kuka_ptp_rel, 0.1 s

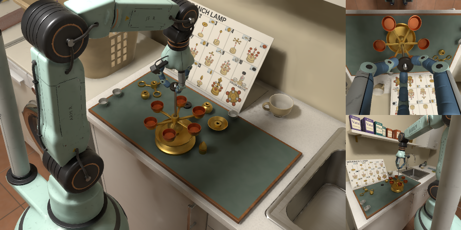R joints 4 -7 111 5 68 -65, 361 -10 266, 3 7 -100, 51 86 7, 28, tips 0 -20 147, 22 13 147, -18 11 147. Torso joints 291. Base. Camera -315 -627 1014, 53 49 -69, 68 -73 0

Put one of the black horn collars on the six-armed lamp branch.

PTP_REL {A1 1.88, A2 -0.19, A3 1.95, A4 3.51, A5 -2.24, A6 -3.65}
GRIP(13.3)
